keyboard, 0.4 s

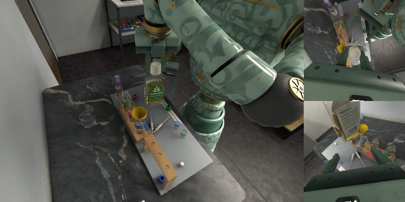R 55 425 456, -23 53 -82, -96 0 27, 96. L 28 274 394, 4 98 17, 100 -4 3, 33. Base. Camera 607, 4 74 67, 100 -6 0

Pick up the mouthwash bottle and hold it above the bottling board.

L> d6 f56 w3 i3 e16 j1 x9
